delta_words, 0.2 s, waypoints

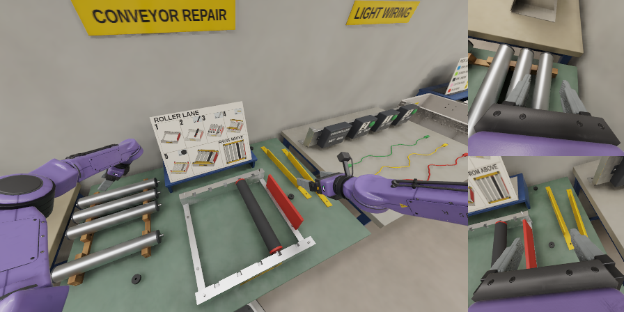R 294 467 369, -23 64 73, 95 0 30, 94. L -567 553 418, -70 66 -27, -37 0 93, 59. Base. Camera 684, 0 69 73, 100 0 0

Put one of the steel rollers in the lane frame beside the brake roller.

R right 0 L right 2 down 20 away 1 tipaway 2 tipright 6 B500500500
